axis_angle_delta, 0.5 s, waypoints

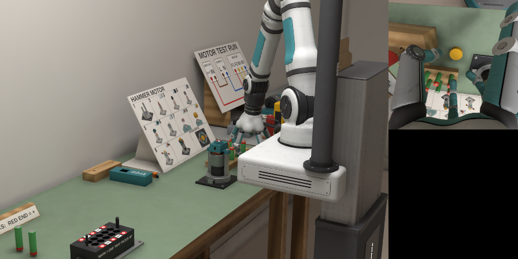R 351 -245 938, 14 -12 -98, 77 64 3, 65, tips 0 -47 146, 113 -37 129, 22 30 147, -22 30 147, -113 -36 129. Base. Camera -528 1589 1594, 49 -82 -27, -86 -52 0

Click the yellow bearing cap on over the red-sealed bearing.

position: 0.0 0.0 -2.8; rotation: -0.91 -0.40 0.02 0.4; gripper: 5.2; thumb: 0.0 1.1 0.0; index: 0.0 0.0 0.0; middle: -0.2 -0.3 0.0; ring: 0.2 -0.3 0.0; little: -0.1 0.0 0.0
base: 0.0 0.0 0.0
